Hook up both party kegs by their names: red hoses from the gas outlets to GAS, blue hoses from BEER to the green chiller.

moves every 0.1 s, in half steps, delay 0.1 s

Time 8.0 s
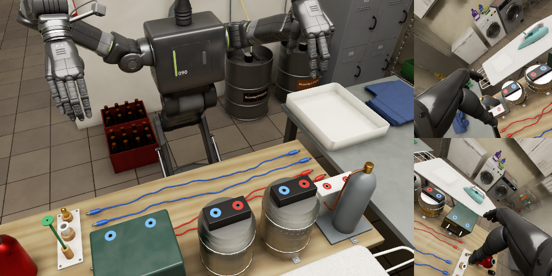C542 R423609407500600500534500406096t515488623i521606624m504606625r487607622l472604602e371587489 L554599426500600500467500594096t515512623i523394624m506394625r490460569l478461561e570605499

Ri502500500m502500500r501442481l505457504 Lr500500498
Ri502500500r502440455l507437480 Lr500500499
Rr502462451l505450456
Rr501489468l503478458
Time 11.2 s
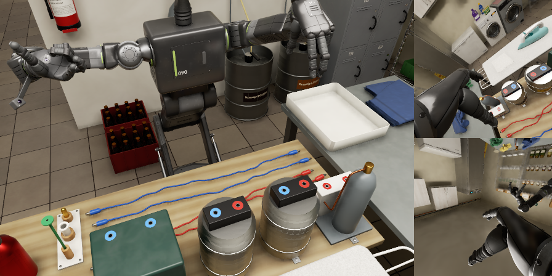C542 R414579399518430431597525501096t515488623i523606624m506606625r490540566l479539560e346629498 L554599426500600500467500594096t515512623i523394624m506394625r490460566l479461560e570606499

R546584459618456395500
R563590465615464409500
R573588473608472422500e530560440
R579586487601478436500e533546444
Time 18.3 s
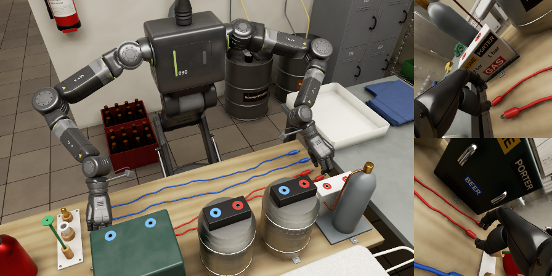C542 R407734397480597484533492406029t515525624i524569625m507569625r490540566l478539559e356664481 L601734463527596498457514589029t515475624i524431625m507431625r490460566l479461560e607660553

L502496501
hold
hold
hold
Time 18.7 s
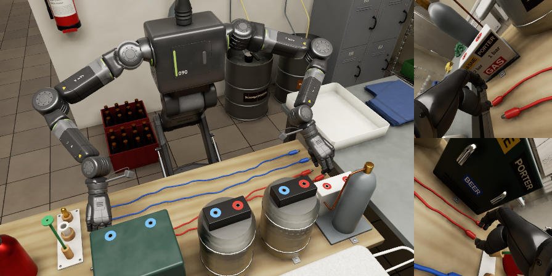C542 R407734396480597484533492406029t515525624i524569625m507569625r490540566l478539559e356664481 L601734463527596498457514589029t515475624i524431625m507431625r490460566l479461560e607660553

R501528490497502501500 L502530501501494498500
R502558482 L504558499501488498500
R502574482499504502500e529542485 L504574499501488498500
R500562487 L504562499
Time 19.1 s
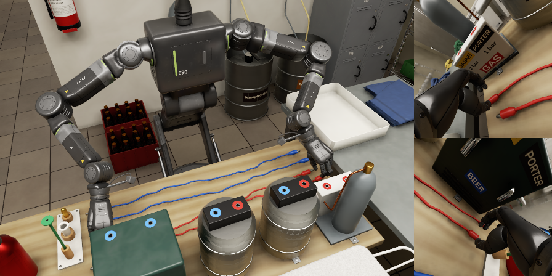C542 R407742394480597484532491406029t515525624i524569625m507569625r490540566l478539559e360669480 L602742463528596500452514587029t515475624i524431625m507431625r490460566l479461560e606665550

R500544494 L502546501498496499500
R500532500 L499532502
R499516502 L499514502
hold
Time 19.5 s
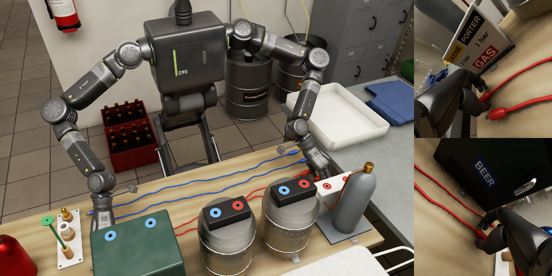C542 R407748393479596484531491405029t515525624i524569625m507569625r490540566l478539559e362672479 L602748462528596500451515586029t514475624i524431625m507431625r490460566l479461560e604668548

hold
Lt502502501
hold
R498508499t501504500i500496500m500495500 L504508501t502496500i500504500m500505500
R498504499 L504504501t502496500
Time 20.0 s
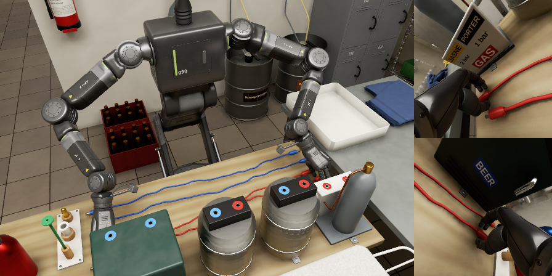C542 R407748393479597484531491405028t514526624i524569625m507569625r490540566l478539559e362673478 L602748463528596500451514586027t513474624i524432625m507431625r490460566l479461560e604668548

R498502499i500496500m500495500 Li500505500
Rt501504500i500495500m500495500 Lt501497500i500505500m500505500
Rt501504500m500495500 L503502499t501497500i500505500
Ri500495500m500495500 Lt501496500i500505500m500505500
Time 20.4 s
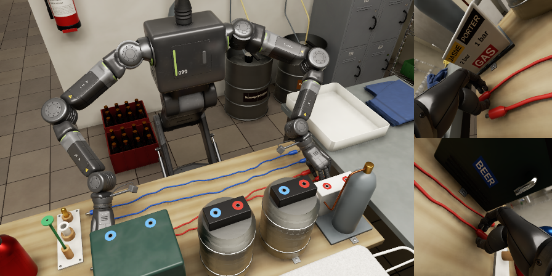C542 R407748393479597484531491405019t514529624i524563625m507562625r490540566l478539559e362672479 L602748463528596500451514586018t514471624i524438625m507438625r490460566l479461560e604668548

Rt501504500i500495500m500495500 Li500505500m500505500
Rt501505500i500495500m500501500 Lt501501500i500501500m500505500
Rt501501500i500499500m500499500 Lt502492498i499503499m499503499r500500499l500500499
Rt502510497i499497498m499495498r500500499 Lt503483495i499507497m499505496r500500497l500500497
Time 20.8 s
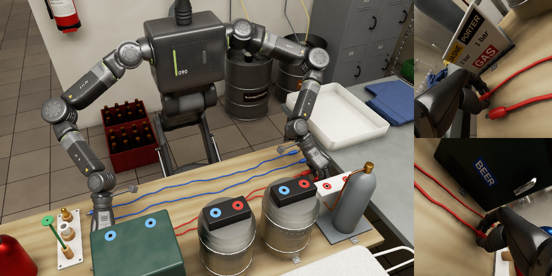C542 R407748393479596484531491405014t514530625i524559626m507559626r490540566l478539559e362672479 L602748463528596500451515586014t514470624i524441626m507441626r490460566l479461560e604668548

Rt503518494i498493497m499490496r500500497l501501498 Lt503476492i498510496m499508495l501500497
Rt503524492i498489496m499489495 Lr500500497
Rt503522492r500500497l501501497 Li498511496m499510496r500500497l501499498
Rt503522492m499489495r500500497 L500500500r500500497l501499498
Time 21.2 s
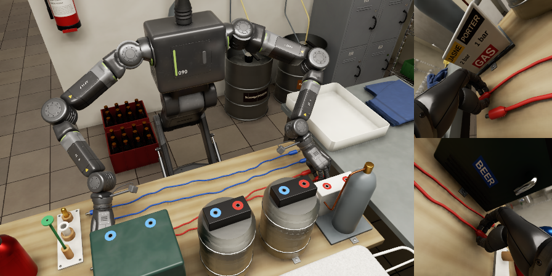C542 R407748393479596484531491405011t514532624i523558625m506558625r490540564l479540557e362672479 L602748463528596500451515586011t514468624i523442625m506442625r490460563l479461557e604668548

R500494506r500500497l500500498 L500490500r500500497l500500498
R500482513m500489495r500500497l500500498 L496476499r500500497l500500498
R499464521t502518494i498491497m500491496r500500497l500500498 L493454495t503482494i498509497m500508496l500500498e509476503
R501448528t501515495i499492497m500492496l500501498 L490436499t502485495i498507497m500506497r500499497l500499498e511470504
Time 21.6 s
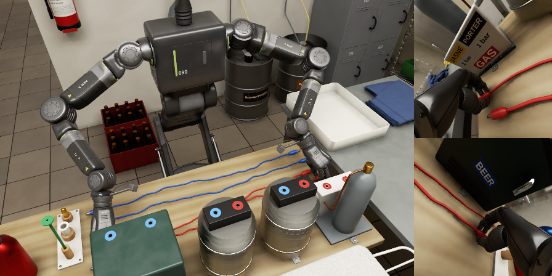C542 R407746395479596484531491405011t515532624i524559625m506558625r490540560l479540554e360670480 L601745462528596500451514586011t514468624i524442625m506442625r491460559l479460553e605666549

R513438536499502496500r500501497l500501498 L489420500492496504500l500499498e513466517
R526430541501502492500l500501498 L489412502484492509500e512468527
R541428540500504487500m500493497l500501498 L490412503478488514500r499499499l500499499
R552428538501506485500 L492418506476486515500
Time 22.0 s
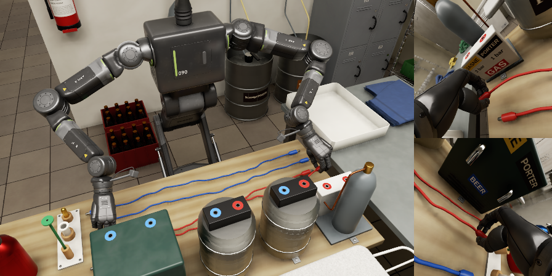C542 R410735401482597484530490405012t514531624i524558625m506558625r490541557l478541552e356665482 L599731462525597495447518583012t514468624i523441625m506442625r491459557l479459552e607661551

R565432533502508484500r500501499 L492424506473484516500
R574434530500508481500 L491428507471484517500r500498499
R581440529501510479500 L493432508468482518500
R588442527500510477500r499502499 L495434509465482520500
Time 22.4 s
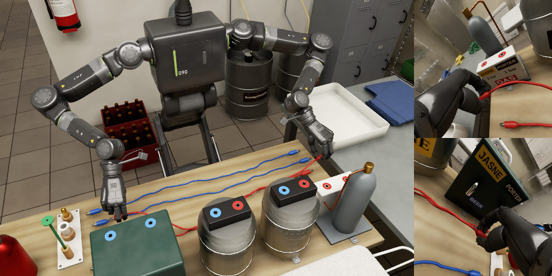C542 R422723407492598484524487404012t515531624i524558625m506558625r490542556l478542551e355662482 L597717463516596479437526573012t514468624i523441625m506442625r490458556l478458551e609657559

R591444526502510475500 L495436509465482520500
R593446524500510475500e534530470 L495438509465482520500
R593448524500512475500e540534465 L494440504465482520500
R596446523500512477500e550538460 L495448502465482520500
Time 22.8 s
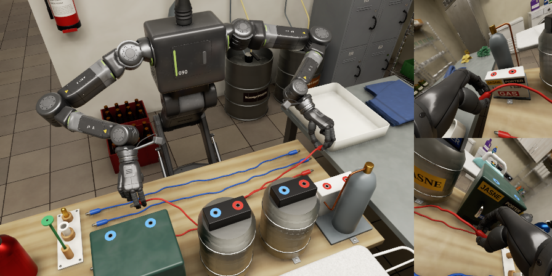C542 R443711413509598485513484402012t515531624i524558625m506558625r490543556l478542551e362669476 L596703464507590456424533556012t514468624i523441625m506442625r490457556l478458551e609652568

R595446525500510475500 L496456499467482520500
R593448524500510475500 L497466497468482518500
R593456526500512475500t501517495m499492497 L498476493465482520500
R596458528501512473500t501516495 L499482491465480520500t501485496i499508498
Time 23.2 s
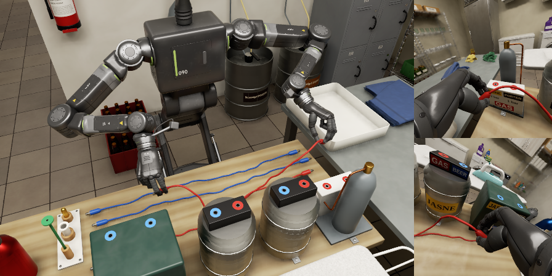C542 R461701417524596484503483402012t514531624i524558625m506558625r490543556l478542551e373677469 L595696462503579438414533539012t514468624i523441625m506442625r490457556l478458551e609652570

R598466530502512471500 L500492487465480520500
R597472532500512470500e583546474 L499496485465482520500
R598480535501514468500e590548481 L499500485465482520500e498520480
R600486535499514468500e593550488 L499498485465482520500e497520478
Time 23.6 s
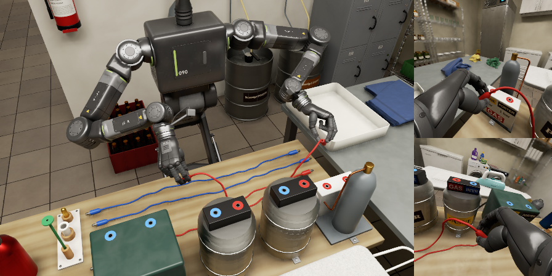C542 R481695423540590481491484402012t514531624i524558625m506558625r490543556l478542551e390686464 L595694459502563422406528520012t513468624i523442625m506442625r490457556l478458551e609655568

R601492538499514466500e596552500 L500498483466480518500
R601496538499514466500e599552507 L498500482465480520500
R601498540501516466500e599550514 L498500482465482520500
R601498540501516466500e599544520 L498502482468482518500
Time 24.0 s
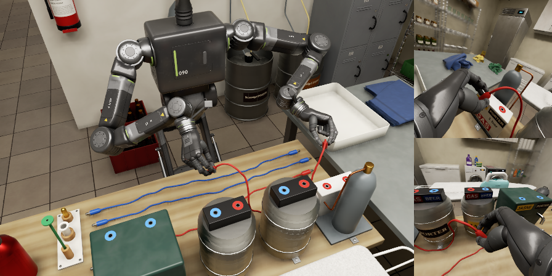C542 R498694429555580477480486403012t514531624i524558625m506558625r490543556l478542551e403694464 L595694456505547412402520505012t513468624i523442625m506442625r490457556l478458551e608659564

R602496540500516464500e600542529 L499504474469484517500e484554473
R600498542500514464500e596538534 L497510465471486515500e472580477
R596498540499514466500e591532536 L499516460474486514500e460600482
R589498536501514468500e585524536 L503518456478486514500e452600481
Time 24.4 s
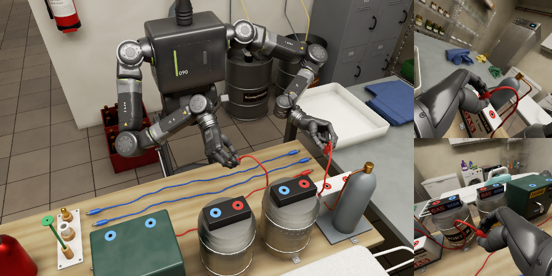C542 R519693437569566471468493406012t514531624i524558625m506558625r490543556l478542551e422702469 L596695450510529405401508492012t513468624i523442625m506442625r490457556l478458551e605669559

R574498530499512474500 L504524453487490508500e450590478
R559500525499508478500 L505528449e453574477
R537498515500504487500 L503522461498500499500t501484494i499508497e464550481
R519498507501502492500 L500512477t502481494i499509497m500508497e478530490
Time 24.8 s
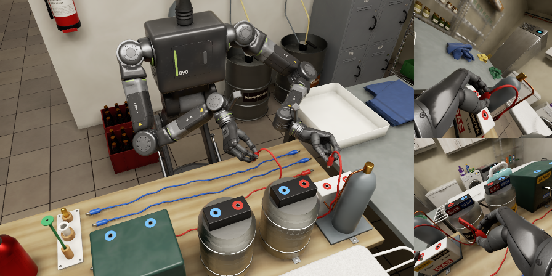C542 R533693442577554466460498408012t514531624i524558625m506558625r490543556l478542551e436705475 L597700441514523404401503486012t513468624i523442625m506442625r490457556l478458551e596686554

R505498504 L499504491t501484494i499508497m500507497e491514497
Lt501485495m500506497
hold
L497496501t502485495i498507497
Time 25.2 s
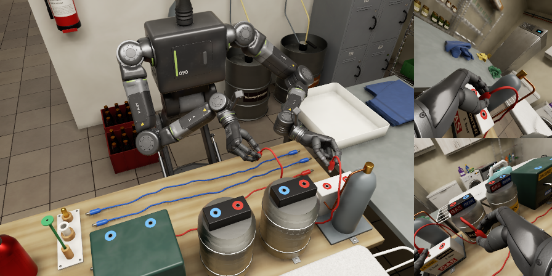C542 R535693443578553466460499408012t514531624i524558625m506558625r490543556l478542551e439706476 L598701439514522403401503487011t512468624i524442625m506441625r490457556l478458551e593690553

R498498499
hold
hold
R496498499 L496496501
hold
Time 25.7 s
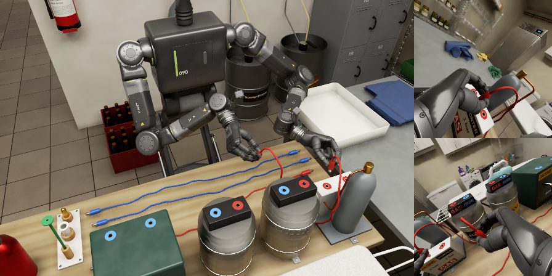C542 R535693443578553466460499408012t514531624i524558625m506558625r490543556l478542551e439706476 L597701439514522403401503487012t512468624i523442625m506441625r490457556l478458551e593690553

hold
R496498501
Rt500516495i498492497
hold
L493500489497500501500
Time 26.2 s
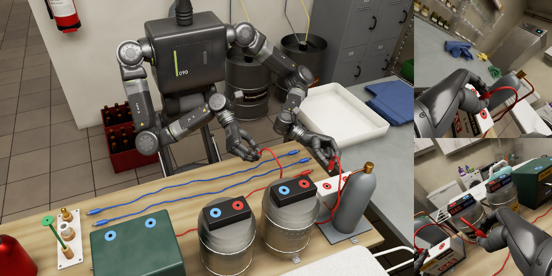C542 R534693442578553466460499408012t514531624i524558625m506558625r490543556l478542551e438706476 L597701439514522403401503487012t512468624i523442625m506441625r490457556l478458551e593690553

L487506470492500504500e469532479
L483514452487500506500e452550468
L482524449487500506500e442556467
L485524459490500505500t503485496e448546473
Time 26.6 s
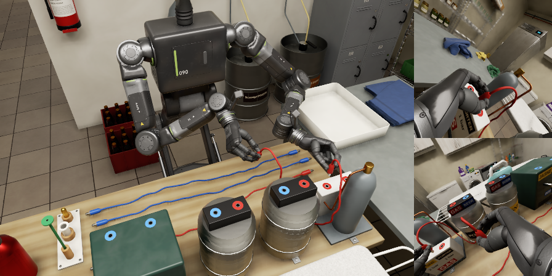C542 R534693442578553466460499408012t514531624i524558625m506558625r490543556l478542551e438706476 L595702432513517402401499487012t512468624i523442625m506441625r490457556l478458551e586698548

L490516475493500502500t504484495m500507498e462532487
L495506490t503485495e478518496
L498500499
hold
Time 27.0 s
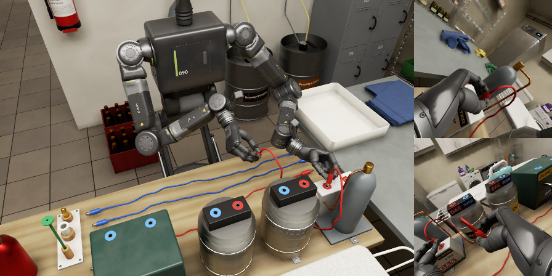C542 R534693442578553466460500408012t514531624i524558625m506558625r490543556l478542551e438706476 L594705428513514402401497487012t514468624i523441625m507441625r490457556l478458551e581702546

hold
hold
L497500503502500494500
L498502506504500489500e492508506
L499508504506500489500
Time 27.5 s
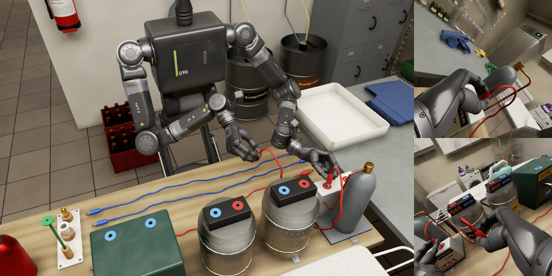C542 R534693442578553466460499408012t514531624i524558625m506558625r490543556l478542551e438706476 L594706428513514402401499487012t514468624i523441625m507441625r490457556l478458551e580703547

L497510501e482516504
hold
hold
hold
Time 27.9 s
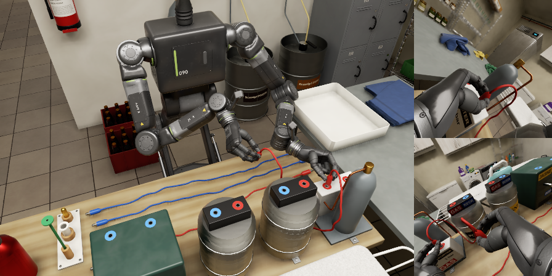C542 R534693442578553466460499408012t514531624i524558625m506558625r490543556l478542551e438706476 L594708428514516402401503487012t514468624i523441625m507442625r490457556l478458551e578705547

hold
L497504501t503476491i498512496m499510495r500500501
L497512501t504467485i497517493m498514492e484512503
L496518501m498515493e477518505
L496522501t504465483i497519492m499516492r500500499e473520503
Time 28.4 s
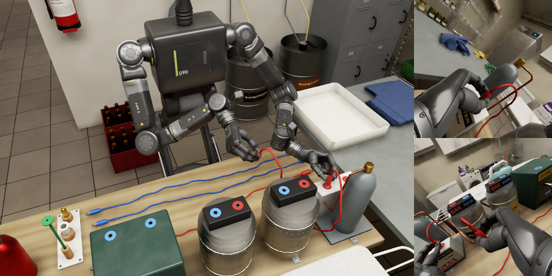C542 R534693442578553466460499408012t514531624i524558625m506558625r490543556l478542551e438706476 L594708428514515402401503487011t514467624i523441625m506442625r490457556l478458551e577705547

L494526500t505461480i497522490m500519490e476518502
L492528497t506458476i496524488m499521488e474518501
L493528495t506457474i496526487m498522487e475516500
L491534495e473516499
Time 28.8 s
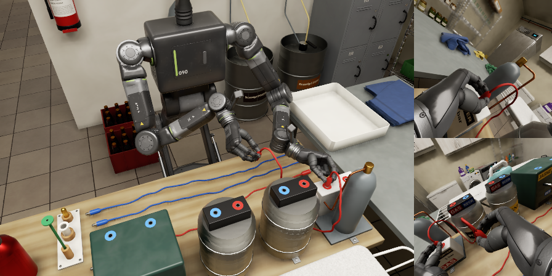C542 R534693443578553466460499408012t514531624i524558625m506558625r490543556l478542551e438706476 L594710428514514402401504486009t515466623i524441625m504442625r490457556l478458551e573708548

L491538495t504457475e473516499
L489540494t506457475i495525488e473516499
L489540494
L492532493
